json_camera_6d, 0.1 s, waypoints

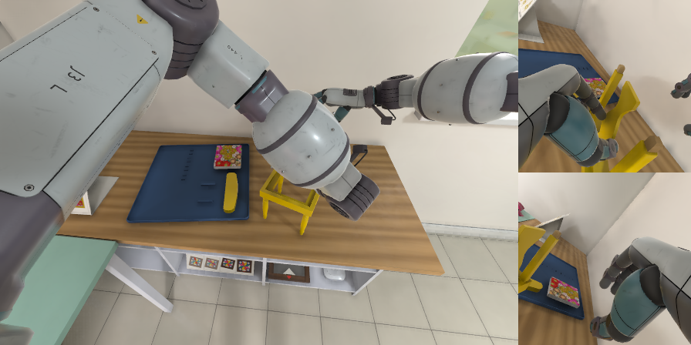R 193 -183 757, -48 42 77, -83 -49 -25, 50, tips 21 22 154, 30 93 155, 6 94 154. L 145 -32 688, 25 -15 96, 95 23 -21, 21, tips 22 -31 153, 22 -89 155, 9 -56 78. Base. Head 6 46. Camera 685, 0 -69 -72
{"right": {"position": [0.193, -0.183, 0.757], "rotation": [-0.275, 0.763, -0.585, -0.831, -0.495, -0.255], "gripper": 0.050, "thumb": [0.021, 0.022, 0.154], "index": [0.030, 0.093, 0.155], "middle": [0.006, 0.094, 0.154]}, "left": {"position": [0.145, -0.032, 0.688], "rotation": [0.185, -0.962, -0.201, 0.950, 0.227, -0.213], "gripper": 0.021, "thumb": [0.022, -0.031, 0.153], "index": [0.022, -0.089, 0.155], "middle": [0.009, -0.056, 0.078]}, "base": [0.000, 0.000, 0.000], "head": [0.105, 0.803]}

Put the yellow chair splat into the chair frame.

{"right": {"position": [0.193, -0.183, 0.757], "rotation": [-0.278, 0.763, -0.583, -0.830, -0.497, -0.254], "gripper": 0.051, "thumb": [0.021, 0.023, 0.153], "index": [0.030, 0.093, 0.155], "middle": [0.006, 0.094, 0.154]}, "left": {"position": [0.145, -0.032, 0.689], "rotation": [0.177, -0.964, -0.200, 0.951, 0.220, -0.218], "gripper": 0.022, "thumb": [0.022, -0.030, 0.153], "index": [0.022, -0.090, 0.155], "middle": [0.009, -0.056, 0.079]}, "base": [0.000, 0.000, 0.001], "head": [0.102, 0.803]}
